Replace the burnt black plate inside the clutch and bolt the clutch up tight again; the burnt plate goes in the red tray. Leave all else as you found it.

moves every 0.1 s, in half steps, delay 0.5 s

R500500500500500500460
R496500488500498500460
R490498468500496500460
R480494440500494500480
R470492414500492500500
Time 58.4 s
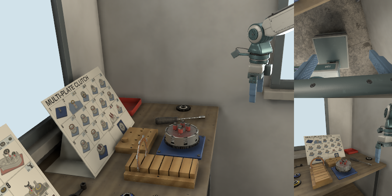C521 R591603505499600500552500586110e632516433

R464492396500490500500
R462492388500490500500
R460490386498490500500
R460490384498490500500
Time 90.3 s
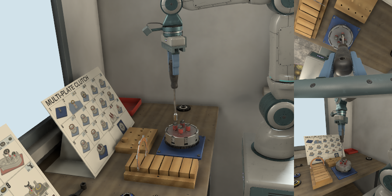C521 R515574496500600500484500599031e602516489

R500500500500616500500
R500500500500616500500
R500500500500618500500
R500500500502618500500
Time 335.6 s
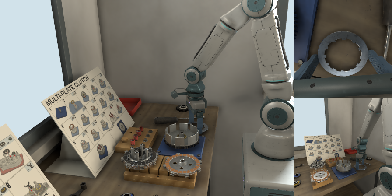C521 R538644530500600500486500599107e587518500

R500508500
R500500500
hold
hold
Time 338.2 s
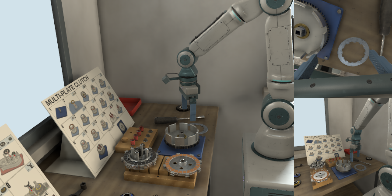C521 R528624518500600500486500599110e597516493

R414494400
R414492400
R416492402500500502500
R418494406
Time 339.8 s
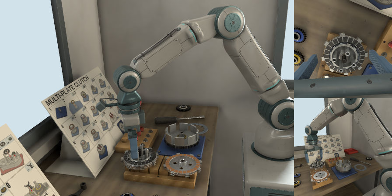C521 R477623456500600500486500599110e554531482

R492532502
R498534502
R500530500
R500524500
R504512500
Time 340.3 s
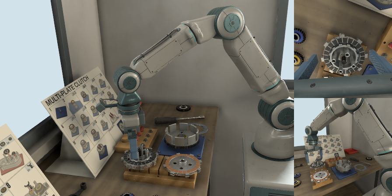C521 R477624456500600500485500599110e554532482

R510504502
R510500502
R510500502
hold
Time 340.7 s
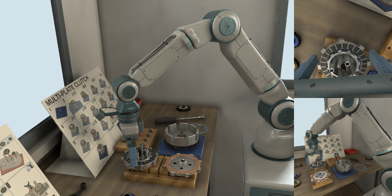C521 R476631456500600500485500599110e551534482

hold
hold
R500500500500500500494
hold
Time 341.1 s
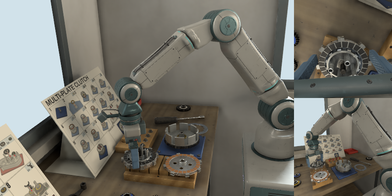C521 R477632457500600500485500599110e551534482

R500498500500500500494
hold
hold
hold
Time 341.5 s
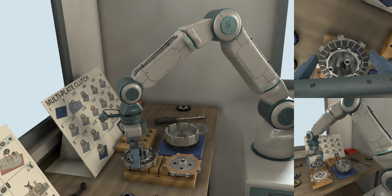C521 R478632457500600500485500599109e552533482

R500492500
R500484500
R500480500
R500484500
R500490500
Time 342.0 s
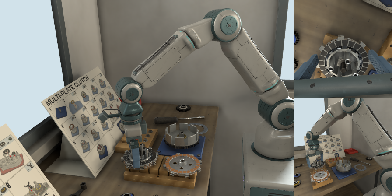C521 R478632456500600500485500599107e552533482

hold
hold
hold
R500486500
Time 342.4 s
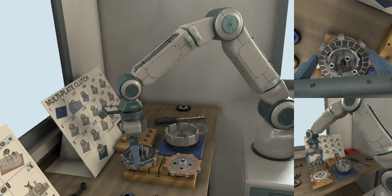C521 R478629456500600500485500599107e553532482

R502472504
R504460514500504500500
R506458530500506500500
R514472566500508500500
R524490602500510500500
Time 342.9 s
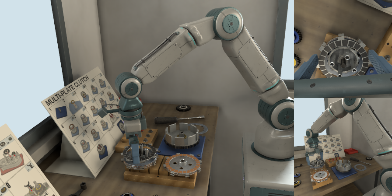C521 R478628456500600500485500599107e553532482

R530498624500512500500
R532498630500512498500
R532500632500512498500
R532500632500512500500
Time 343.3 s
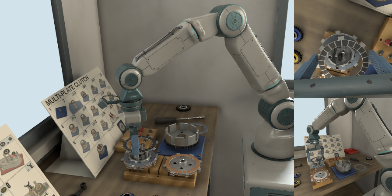C521 R479620460500600500487500599107e557530484

R532500632502512500500
R532498632502512500500
R530500632500512500500
R532500632500512500500
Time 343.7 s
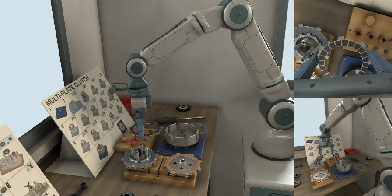C521 R484619484500600500495500600107e564526492

R532500632500512500500
R532500632502512498500
R530500632502512498500
R528500632500512500500
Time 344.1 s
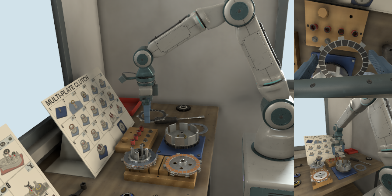C521 R490619513500600500504500600107e569524499

R518502632500512502500
R500506632502510504500
R466512622504508508500
R432516608504508512500
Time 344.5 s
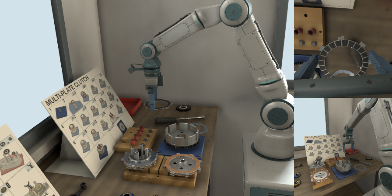C521 R497619542500600500513500599107e569525508

R402520582504506514500
R382522558506502516500
R370522542506500518500
R370520536506500518500
